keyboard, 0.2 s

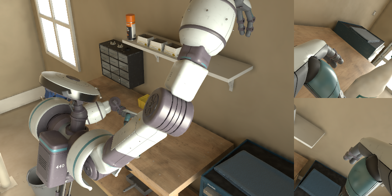R 301 341 1012, 0 100 0, 74 0 67, 119, tips 21 -14 152, 30 130 154, 6 130 155. L -114 1146 1545, 11 50 -86, -99 0 -12, 109, tips 22 7 153, 30 -123 155, 6 -123 154. Camera 1255, -1 50 86, 100 3 0

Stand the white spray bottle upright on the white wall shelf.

L> a1 f5 s17 e1 x6 thumb 0 -5 0 index 0 3 -1 middle 0 4 0
